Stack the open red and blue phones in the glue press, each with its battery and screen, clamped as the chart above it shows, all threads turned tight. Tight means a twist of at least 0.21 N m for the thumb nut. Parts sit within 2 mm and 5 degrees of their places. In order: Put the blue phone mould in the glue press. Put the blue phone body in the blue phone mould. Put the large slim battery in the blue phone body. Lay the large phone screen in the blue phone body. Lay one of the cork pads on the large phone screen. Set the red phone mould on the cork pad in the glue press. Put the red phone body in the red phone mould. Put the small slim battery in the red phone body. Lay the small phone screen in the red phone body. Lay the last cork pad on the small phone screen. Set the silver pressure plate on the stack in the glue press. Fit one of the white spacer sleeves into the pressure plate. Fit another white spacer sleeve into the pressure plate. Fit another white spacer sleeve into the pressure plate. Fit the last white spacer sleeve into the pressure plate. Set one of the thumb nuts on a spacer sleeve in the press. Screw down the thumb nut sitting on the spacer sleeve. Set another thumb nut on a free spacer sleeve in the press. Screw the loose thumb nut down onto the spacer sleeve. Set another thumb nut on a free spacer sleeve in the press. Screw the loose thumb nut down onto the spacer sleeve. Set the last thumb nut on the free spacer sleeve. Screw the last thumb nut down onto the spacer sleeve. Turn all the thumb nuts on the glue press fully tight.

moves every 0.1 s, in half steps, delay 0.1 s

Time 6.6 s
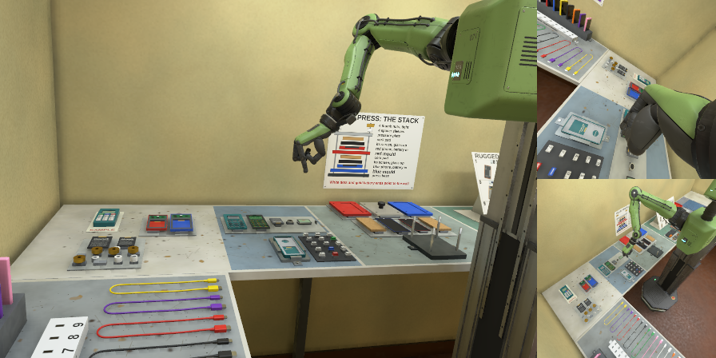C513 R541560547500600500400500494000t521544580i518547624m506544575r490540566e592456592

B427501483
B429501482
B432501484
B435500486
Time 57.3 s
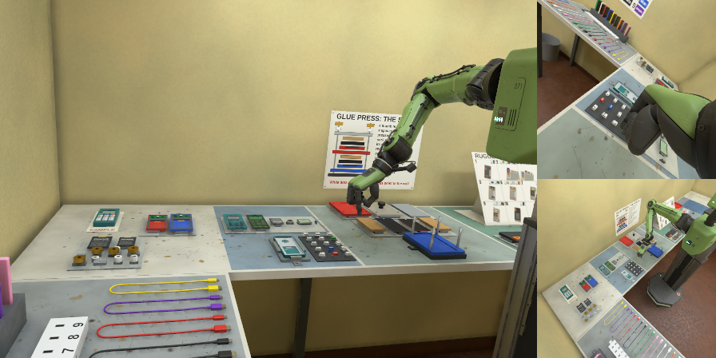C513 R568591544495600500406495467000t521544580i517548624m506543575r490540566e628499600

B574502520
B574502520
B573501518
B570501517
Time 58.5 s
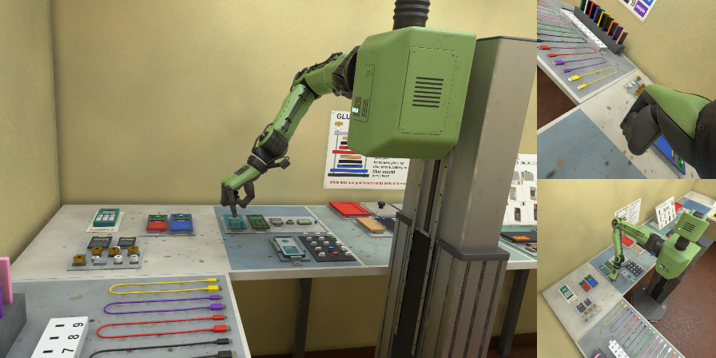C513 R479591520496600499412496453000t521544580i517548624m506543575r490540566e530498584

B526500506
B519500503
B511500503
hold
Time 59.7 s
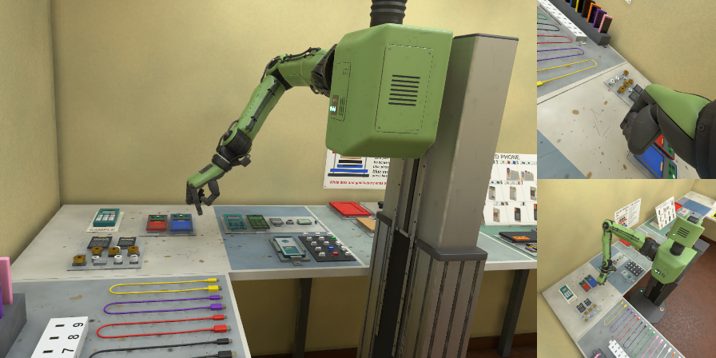C513 R454593533499600500408499460000t521544580i517548624m506543575r490540566e509490579

R419482569501512497500
R418474567502512499500
R418464563502512499500
R420458557500512500500
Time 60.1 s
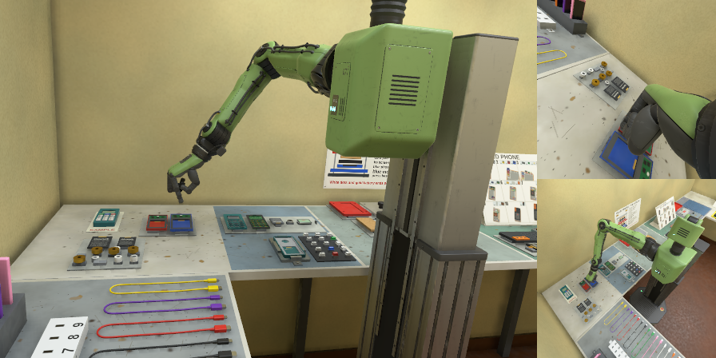C513 R436588548501600500405501468000t521544580i517548624m506543575r490540566e499482573

R422452550501510502500
R426448544501508502500
R433450536501508502500
R444456527501508502500
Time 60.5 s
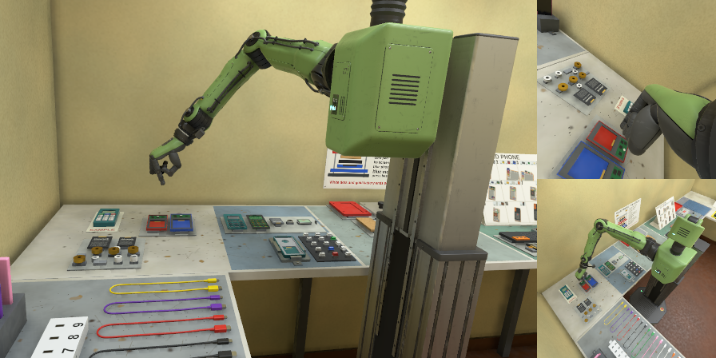C513 R421577558501600500403501474000t521544580i517548624m506543575r490540566e492475568

R458464519499506503500
R470472511
R485484507500502500500
R495494502
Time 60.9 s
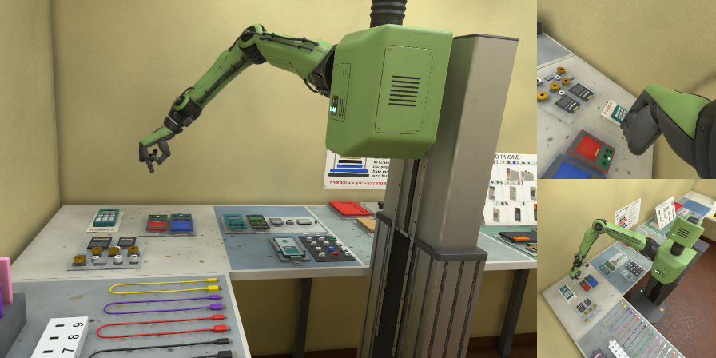C513 R414571561500600500403500477000t521544580i517548624m506543575r490540566e489473565

hold
hold
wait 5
R502502499
R504504500
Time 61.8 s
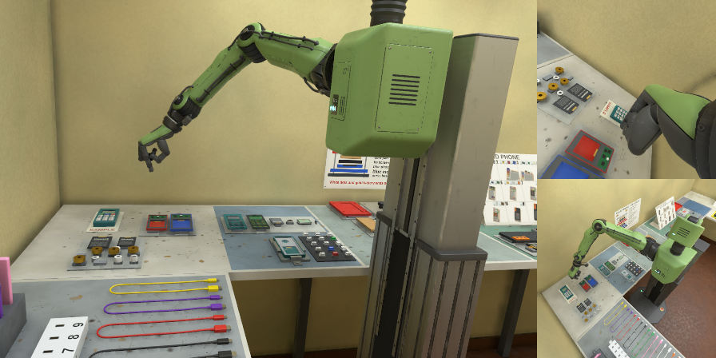C513 R414571561500600500403500478000t521544580i517548624m506543575r490540566e489473565

R504504500
hold
R500500500
hold
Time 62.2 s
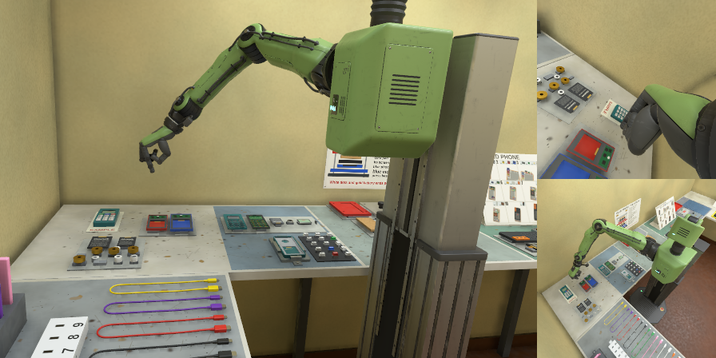C513 R415572561500600500403500478000t521544580i517548624m506543575r490540566e490473565

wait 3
R500500500
hold
hold
R500504500
R500512500e501514502
R500524500e501524502
R500536500e500536500
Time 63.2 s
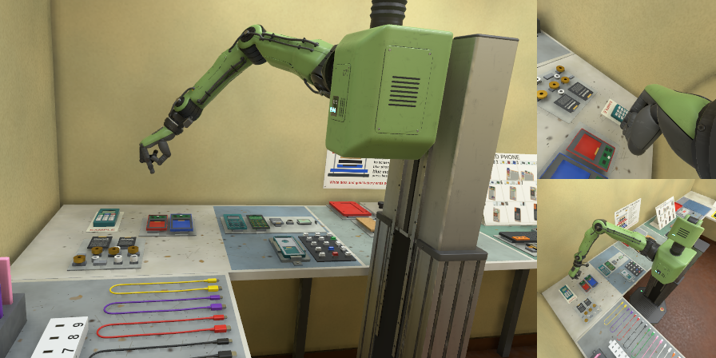C513 R415574561500600500403500477000t521544580i517548624m506543575r490540566e490476565

R498546501e497542499
R498556501e494546496
R497556499e494546496
R499550498e497546499
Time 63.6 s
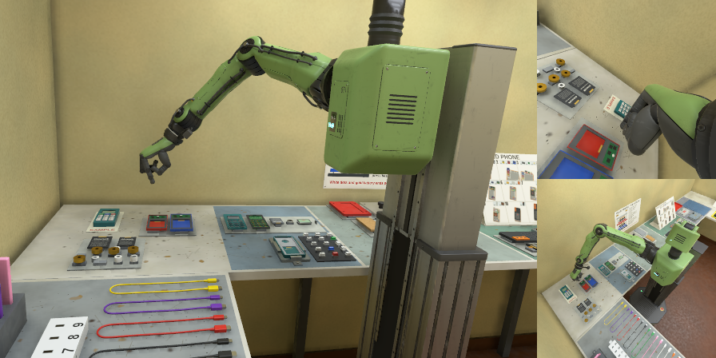C513 R415584561501600501402501478000t521544580i517548624m506543575r490540566e489486565

R497550499e500546500
R498548501e500546500
R498550501e499546498
R496548502e500546500
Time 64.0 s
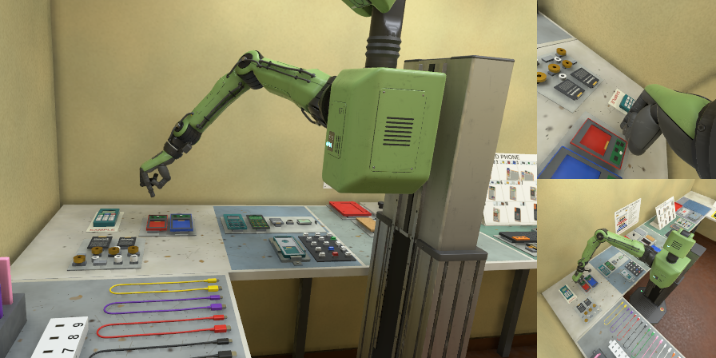C513 R415594561501600501402501478000t521544580i517548624m506543575r490540566e489496565

R497548499e500544500
R497548499e499544498
R497550499e500544500
R498548501e500544500
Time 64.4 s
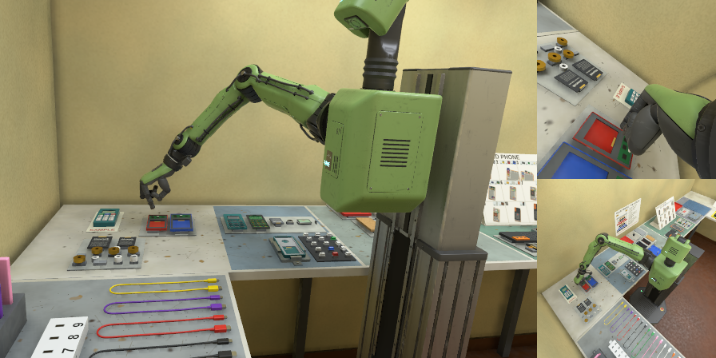C513 R415604561501600501402501478000t521544580i517548624m506543575r490540566e489506565

R497544499e501544502
R497536499e506544504
R498524501e504532505
R500510500e503514501
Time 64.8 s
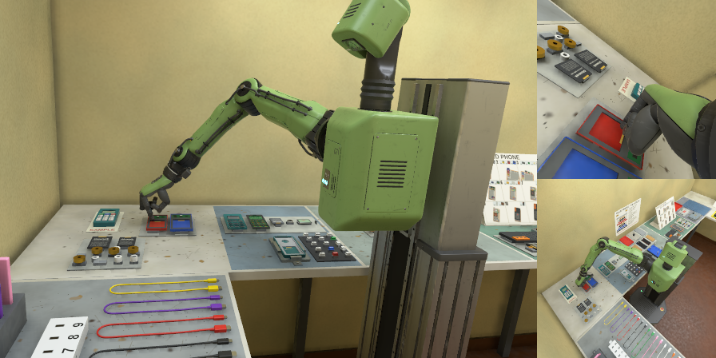C513 R415613561500600500403500478000t521544580i517548624m506543575r490540566e490515565

R502504499e500502500
hold
hold
R500502500i500502501
R497502499502500499500
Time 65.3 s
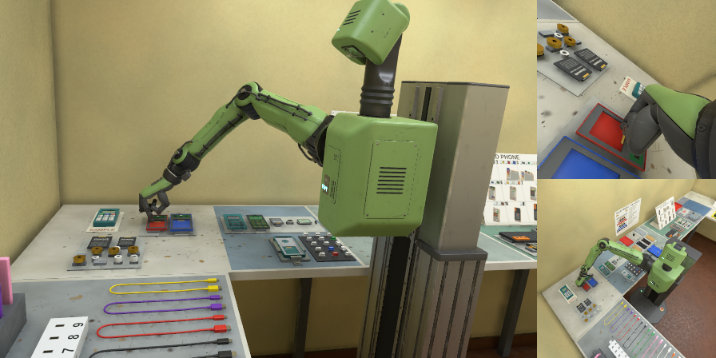C513 R414613561500600500403500478000t521544580i517546624m506543575r490540566e490515565

R495502498i500503501
R495502498502502499500i499503501
R495502498502502499500i499504501
R495502498504500498500
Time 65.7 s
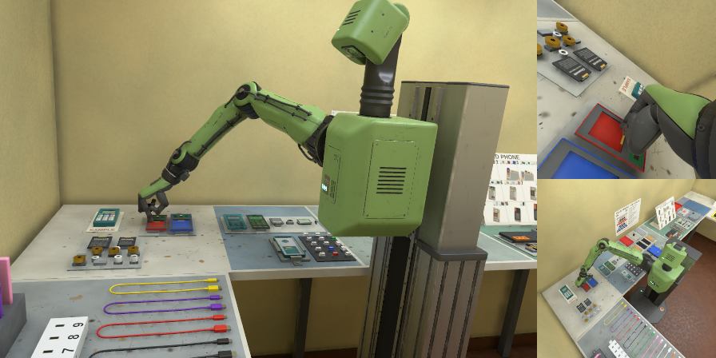C513 R413613561500600501402501478000t521544580i518546624m506543575r490540566e488514564

R495502498
R494502496502500499500
R494500496502502499500
R495500498
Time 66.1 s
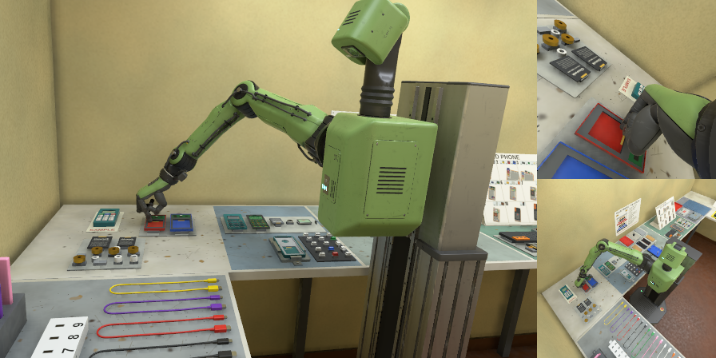C513 R412613560501600503402502478000t521544580i518546624m506543575r490540566e486514562

R497502499502500499500i499505502
Ri499506502
R500502500
Ri499505501
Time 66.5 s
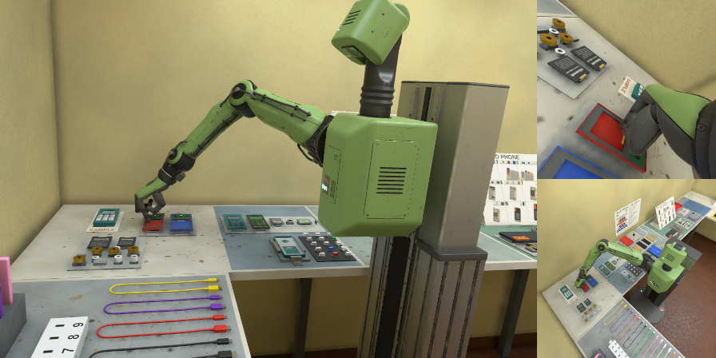C513 R412613560502600504402502478000t521544580i517549625m506543575r490540566e485514561

R500500500
Ri500501500
hold
Ri499503501
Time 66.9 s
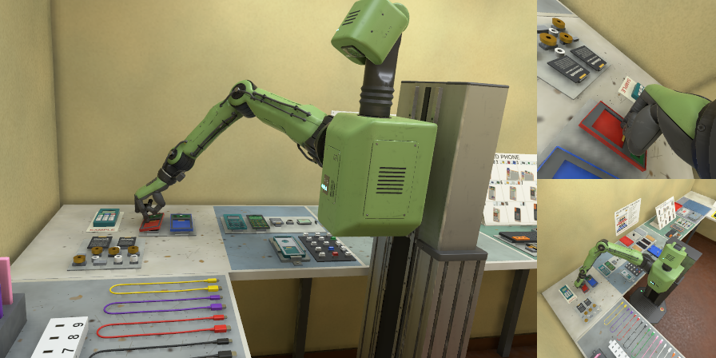C513 R412613560502600504402502478000t521544580i517549625m506543575r490540566e485513561

hold
hold
Ri500501500
Ri500499500
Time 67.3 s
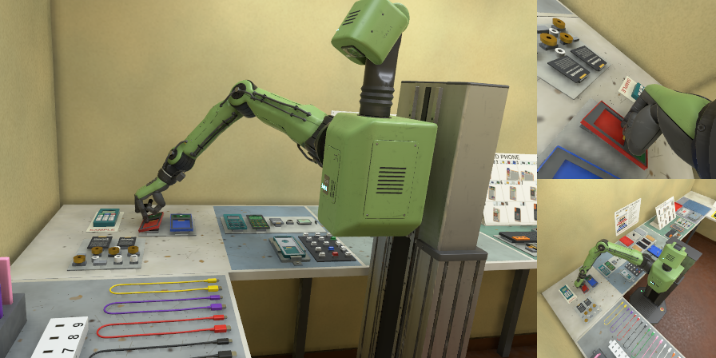C513 R412613560502600504402502478000t521544580i517551626m506543575r490540566e485513561

Ri499500500
Ri500498499
R500496500i500499500
R500484500e500484500
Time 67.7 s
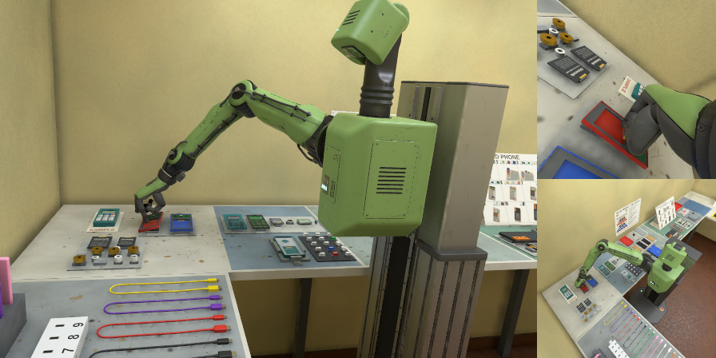C513 R412613560502600504402502478000t521544580i517550625m506543575r490540566e485513561

R500468500i500498500e500468500
R502452499e503458503
R502442499e506452504
R502446499e504454505
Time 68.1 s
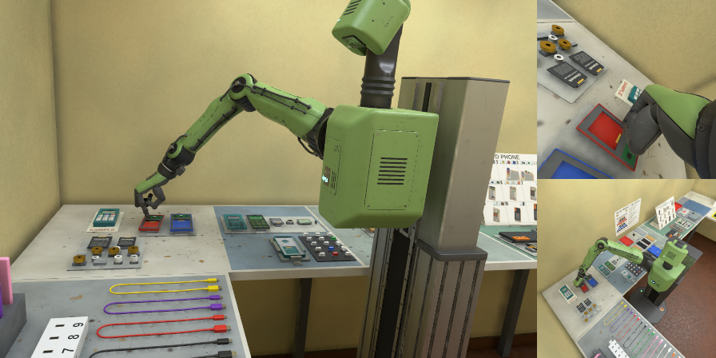C513 R411606560501600504402502478000t521544580i517547624m506543575r490540566e486505562

R502450499e501454502
R504452498e500456500
R502450499e503454501
R502450499e501454502
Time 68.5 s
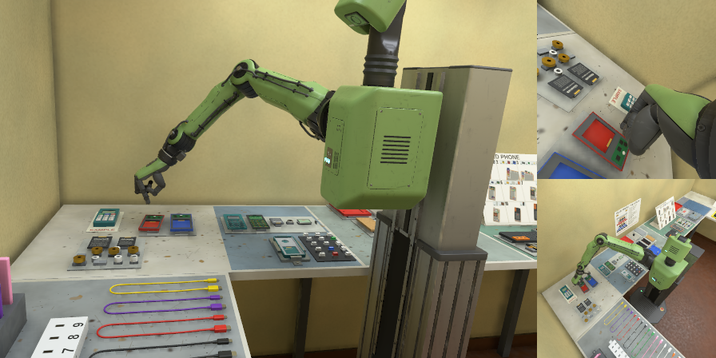C513 R411595560501600503402502478000t521544580i517547624m506543575r490540566e486495562

R502450499e500454500
R504456498e499456498
R504466498e494458496
R502480499e496474495
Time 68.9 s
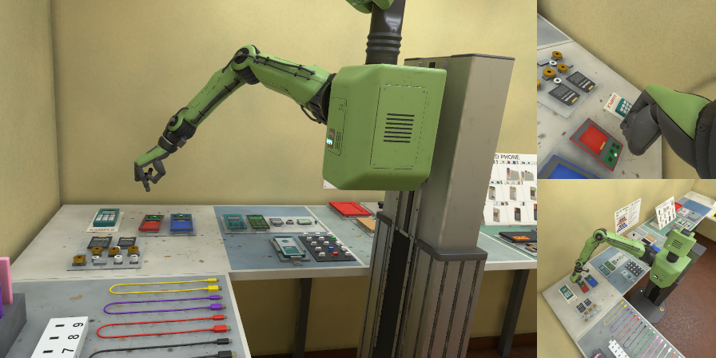C513 R412586560501600504402502478000t521544580i517547624m506543575r490540566e486485561

hold
hold
hold
hold
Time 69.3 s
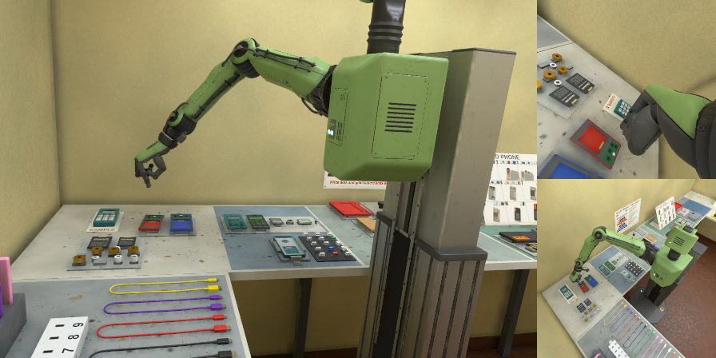C513 R412584560502600504402503479000t521544580i517547624m506543575r490540566e485484561

hold
Rt500501503i499505502m500500501
Rt499498519i499518504m500502513
Rt497479539i501540504m499512534
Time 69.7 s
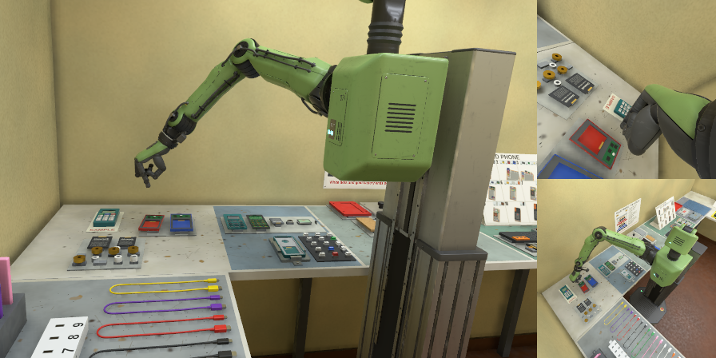C513 R412584560502600504402503478000t521545585i517553626m506543578r490540566e485484561

Rt495455540i506549500m499542547
Rt496447524i505539497m500555536
Rt498464506i506522495m502550516
Rt499483498m501528502
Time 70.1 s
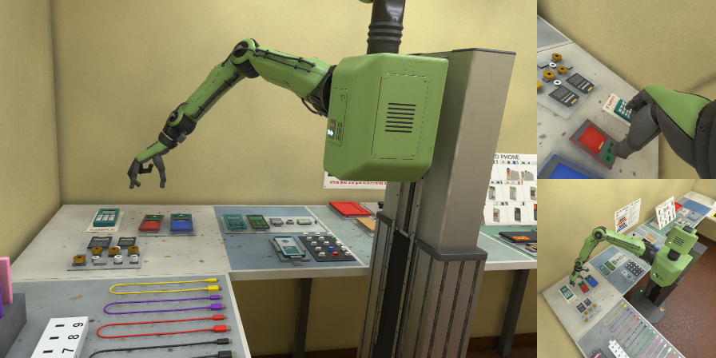C513 R412584560502600504402503478090t516494625i522601626m506595626r490540566e485484561

Rt499494498
hold
Rt500502501i500502500m500500499
R516512506t500509501i500494500m500491500
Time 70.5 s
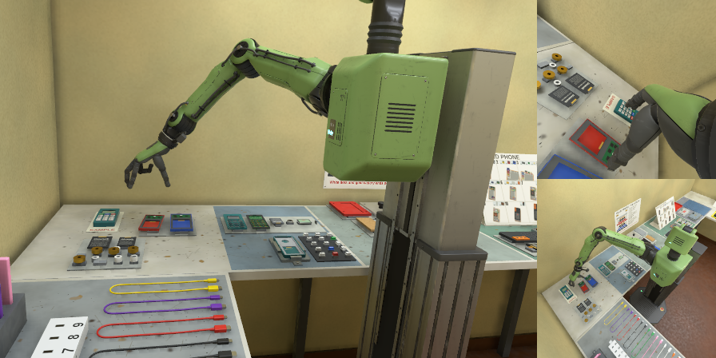C513 R412584560502600504402503478096t515488623i524602626m506606625r490540566e485484561

R539530520498500501500i500490500m500488500
R563548529496500502500t500511500m500488500
R577558529495500502500t500505502i500501500m500499500r500500499
R577558520497500503500t501518501i500495501m500494500r500500497
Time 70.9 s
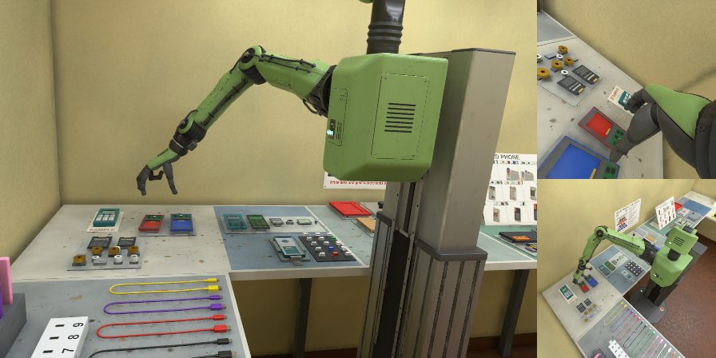C513 R423593565501600502402501478078t515501626i523593626m506594625r490540566e495491570

R568552511497500503500t500497498i500499499m500498500r501500500
R554542504t500496498i500498499r500500501
R541532499498498501500t500493498
R525520498498498501500t500508500i500495500m500495499r500501500
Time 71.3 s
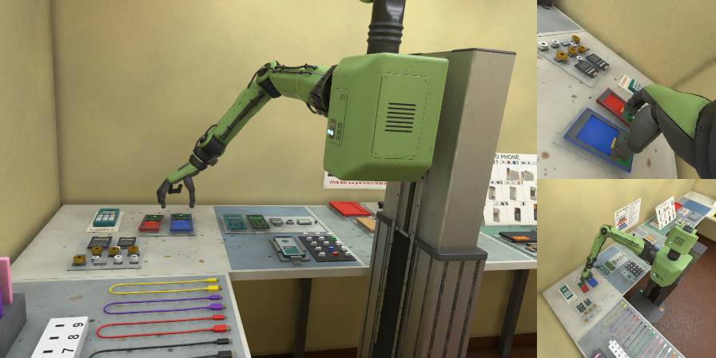C513 R435603566499600500402499478077t515500625i524592625m506591625r490540566e506499577

Rt501523500i499488501m500489499r500500497
R502502499t500499500i500501500m500501500r501500500
Rt500492499r500500501
Rr500500502
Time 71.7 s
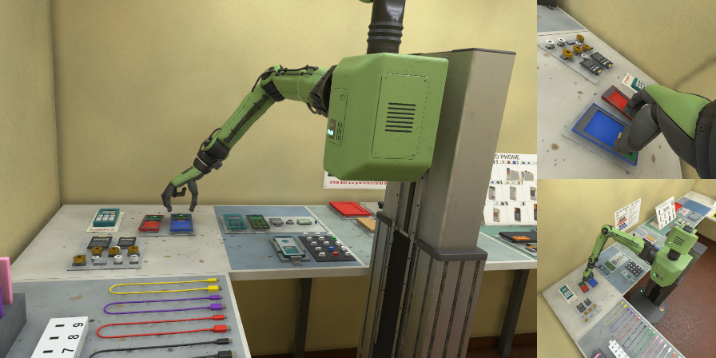C513 R437604566498600500402498478067t515507625i523589626m506589625r490540565e507500578

hold
hold
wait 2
R500502500
R500512500e503514501
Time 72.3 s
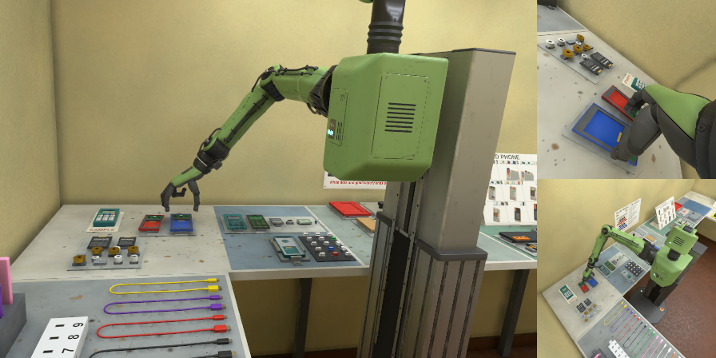C513 R437604566499600500403499478075t515502624i524591625m506591625r490540566e507500578

R500528500e503530501
R498542501e500540500
R497544499e500546500
R497536499e500538500
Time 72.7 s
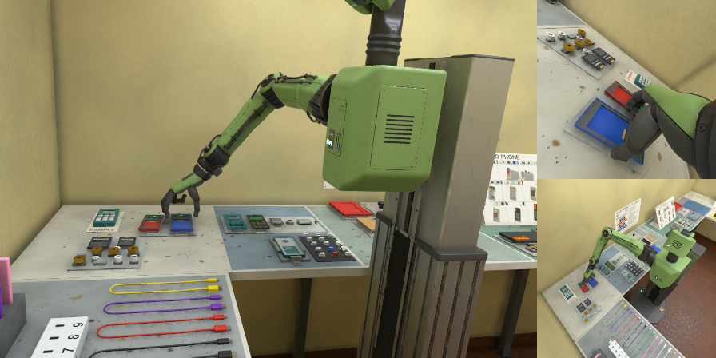C513 R437612566498600500402498478075t515502624i524591625m506591625r490540566e507508578

R499520498e500522500
hold
hold
hold
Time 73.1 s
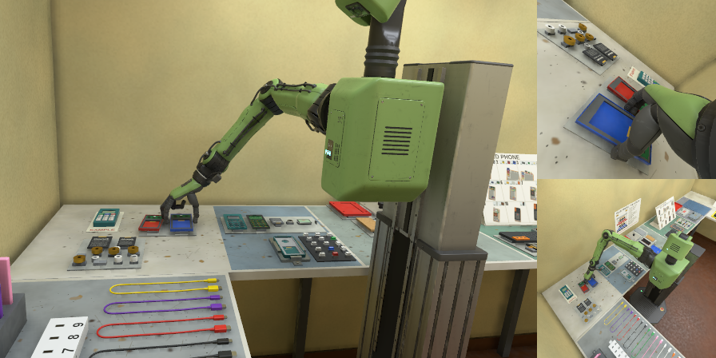C513 R437614566498600500403498478075t515502624i524591625m506591625r490540566e507511578

hold
Rt500507500i500494500m500495500
hold
Rm500495500
Rt500503500i500499500m500499500
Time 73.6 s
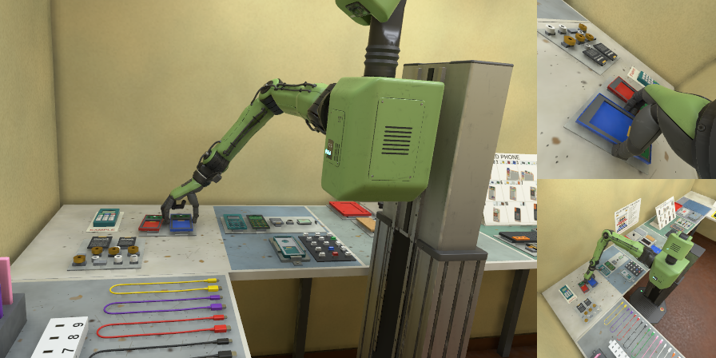C513 R437614566498600500403498478068t515506624i524588625m506588625r490540566e507511578

Rt500507500i500497500m500498500r500500499
Rt500512500i500495500m500496499r500500497
Ri500494500
Rt500512500i500493500m500494500r500500497
Rr500500497
Rt501511500
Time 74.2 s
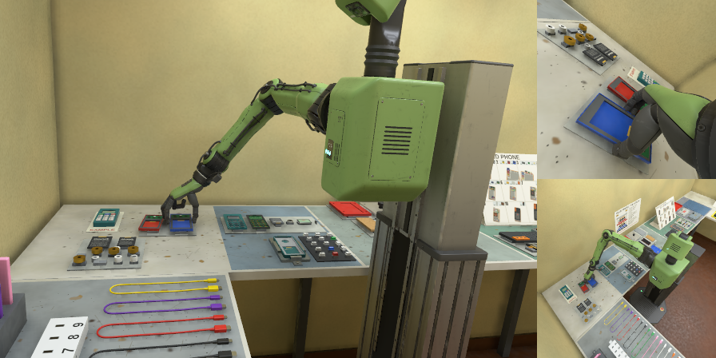C513 R437614566498600500403498478066t515507624i524587625m506588625r490540562e507511578

Rr500500497
R500498500
R500490500i499494500r500501497e503492501
R500476500e503478501
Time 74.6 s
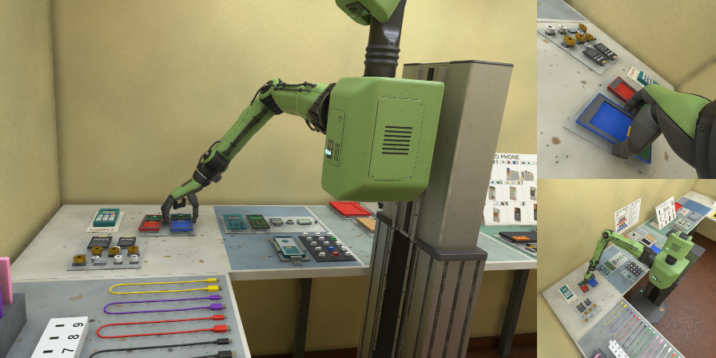C513 R437613566498600500403498478066t515506624i524587625m506587625r490541559e507510578

R500462500e503464501
R502450499t501512500r500501498e500458500
R502440499e500454500
R502442499e500454500
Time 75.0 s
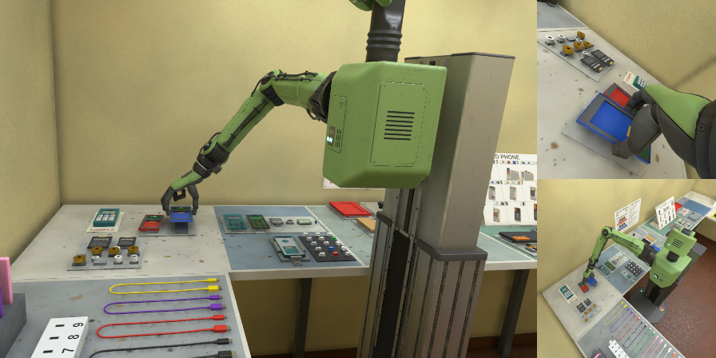C513 R436604566498600499403498477066t515507624i524587625m506587625r490542556e507501578

R504444500e500456500
R506446499e501456502
R506448499e503456501
R506446499e500456500
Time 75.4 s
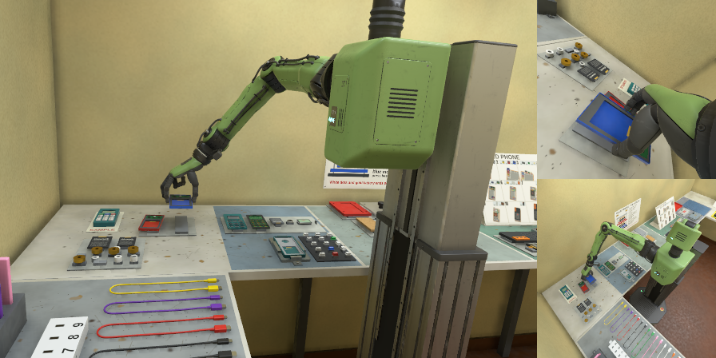C513 R436594566498600499403498477066t516507624i524587625m506587625r490542556e507491578

R506448499e500456500
R506448499e500456500
R506450499e500456500
R504456500e500456500
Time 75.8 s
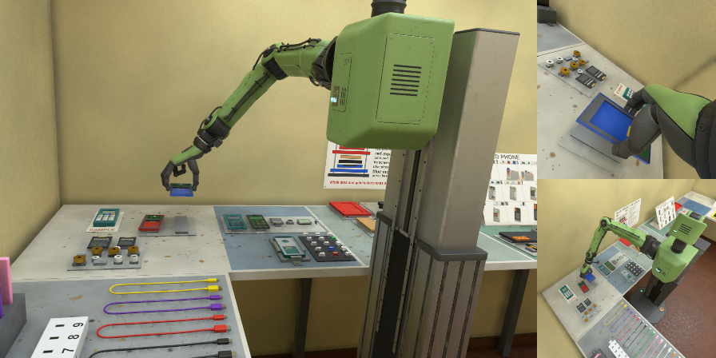C513 R436584566498600499403498477066t516507624i524587625m506587625r490542556e507481578

R504468498e500466500
hold
R500498500
hold
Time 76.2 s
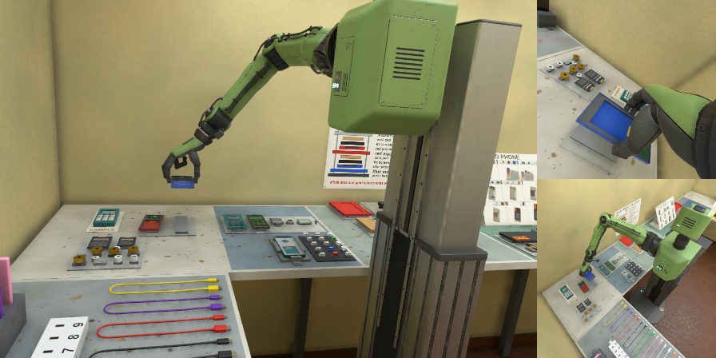C513 R437580566498600500403498478066t516507624i524587625m506587625r490542556e507477578

hold
hold
hold
B496500499
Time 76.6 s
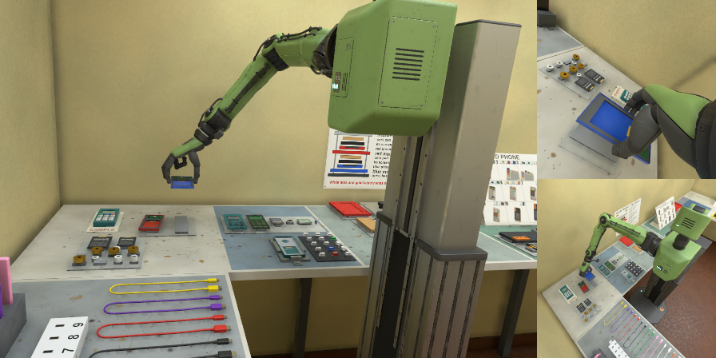C513 R437580566498600500403498478066t516507624i524587625m506587625r490542556e507477578

B490500497
B482500495
B474500493
B467500492
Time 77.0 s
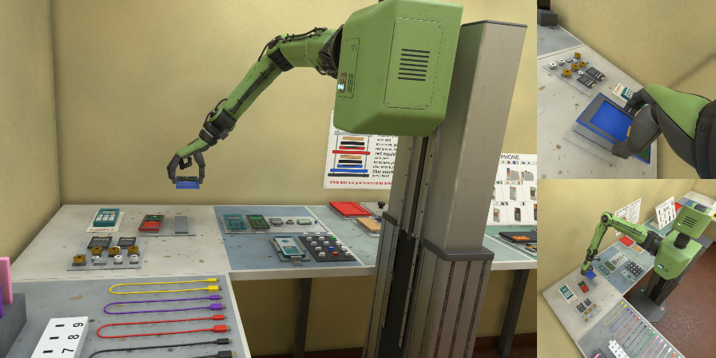C513 R444580569499600500402499479066t516507624i524587625m506587625r490542556e515477580

B460500490
B454501488
B448501486
B443501486
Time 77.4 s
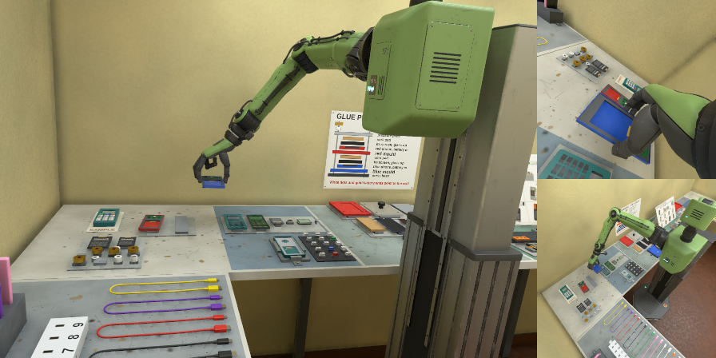C513 R467580577499600500402499482066t516507624i524587625m506587625r490542556e538477585

B439501486
B435501484
B432501484
B429501483
